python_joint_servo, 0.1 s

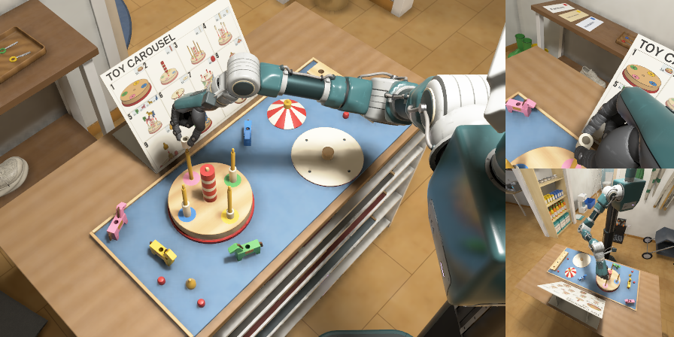R joints 0 43 10 101 42 -63 37, 527 -389 216, 18 34 -92, 87 -49 -1, 6, tips 16 33 124, 15 63 125, 7 44 68, -10 41 61, -22 40 55. Torso joints 890. Base. Camera 392 365 1193, -1 -56 -83, -100 2 1
arm.servo_j([-0.001, 0.746, 0.180, 1.767, 0.728, -1.098, 0.654])
arm.gripper.move(0.006)
arm.move_thumb(0.016, 0.033, 0.124)
arm.move_index(0.015, 0.063, 0.125)
arm.move_middle(0.007, 0.044, 0.068)
arm.move_ring(-0.010, 0.041, 0.061)
arm.move_little(-0.022, 0.040, 0.055)
torso.move(0.890)
base.move(0.000, 0.000, 0.000)

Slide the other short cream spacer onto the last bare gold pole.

arm.servo_j([-0.008, 0.733, 0.171, 1.753, 0.708, -1.072, 0.646])
arm.gripper.move(0.000)
arm.move_thumb(0.017, 0.037, 0.123)
arm.move_index(0.016, 0.058, 0.124)
arm.move_middle(0.006, 0.043, 0.069)
arm.move_ring(-0.010, 0.040, 0.062)
arm.move_little(-0.021, 0.040, 0.056)
